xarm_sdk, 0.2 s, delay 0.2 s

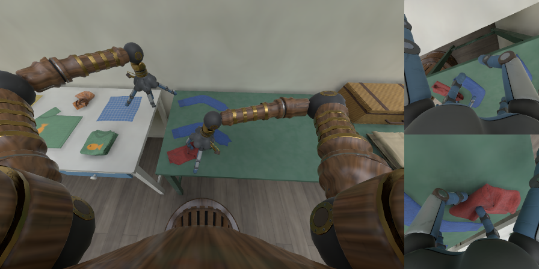R 489 35 825, 2 28 -96, 6 96 28, 35, tips 0 -26 178, 146 0 157, 0 28 179, -146 0 157. L 747 313 964, 0 0 -100, 94 35 0, 51, tips 0 35 179, 146 0 157, 0 -35 179, -146 0 158. Base. Head 0 56. Camera 108 2 1548, 55 0 -83, 1 -100 0
right.set_servo_cartesian([488.9, 35.2, 824.6, 163.8, 0.2, 176.4])
right.set_gripper_position(152)
right.move_thumb(0.0, -26.1, 178.3)
right.move_index(145.7, 0.0, 157.1)
right.move_middle(-0.2, 28.4, 179.3)
right.move_ring(-145.9, 0.1, 157.4)
left.set_servo_cartesian([747.2, 312.7, 964.3, 179.9, -0.1, 110.4])
left.set_gripper_position(220)
left.move_thumb(0.0, 35.0, 178.8)
left.move_index(146.2, -0.1, 157.4)
left.move_middle(-0.1, -35.1, 179.2)
left.move_ring(-146.0, -0.2, 157.5)
base.move(0.0, 0.0, 0.0)
head.move(0.3, 56.1)

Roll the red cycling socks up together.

right.set_servo_cartesian([489.3, 39.9, 823.2, 159.5, 0.3, 175.9])
right.set_gripper_position(90)
right.move_thumb(0.0, -19.0, 179.0)
right.move_index(145.8, 0.0, 157.0)
right.move_middle(-0.3, 19.7, 178.8)
right.move_ring(-146.0, 0.1, 157.3)
left.set_servo_cartesian([747.3, 312.6, 964.3, 179.9, -0.1, 110.4])
left.set_gripper_position(221)
left.move_thumb(0.0, 35.7, 178.6)
left.move_index(146.3, -0.1, 157.6)
left.move_middle(-0.2, -35.3, 178.2)
left.move_ring(-146.3, -0.3, 157.8)
base.move(0.0, -0.1, 0.0)
